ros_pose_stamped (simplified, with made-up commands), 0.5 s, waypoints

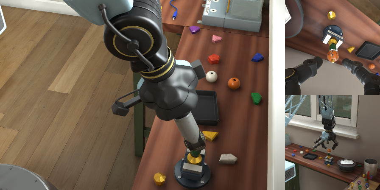R 685 -10 158, 35 19 -91, -43 90 3, 44, tips 0 -35 176, 30 125 157, 0 32 178, -30 124 157. Camera 695 -502 688, -16 72 -68, 98 22 0
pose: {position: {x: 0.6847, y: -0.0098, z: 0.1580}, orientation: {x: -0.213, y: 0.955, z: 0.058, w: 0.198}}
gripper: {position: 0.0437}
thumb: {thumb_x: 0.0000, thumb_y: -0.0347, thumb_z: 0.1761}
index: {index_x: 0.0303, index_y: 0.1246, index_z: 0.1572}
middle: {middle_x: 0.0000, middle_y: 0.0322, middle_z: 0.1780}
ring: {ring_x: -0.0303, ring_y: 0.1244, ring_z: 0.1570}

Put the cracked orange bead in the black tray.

pose: {position: {x: 0.6963, y: -0.0009, z: 0.1299}, orientation: {x: -0.213, y: 0.955, z: 0.057, w: 0.199}}
gripper: {position: 0.0405}
thumb: {thumb_x: 0.0000, thumb_y: -0.0317, thumb_z: 0.1751}
index: {index_x: 0.0303, index_y: 0.1252, index_z: 0.1569}
middle: {middle_x: 0.0000, middle_y: 0.0314, middle_z: 0.1777}
ring: {ring_x: -0.0303, ring_y: 0.1246, ring_z: 0.1560}
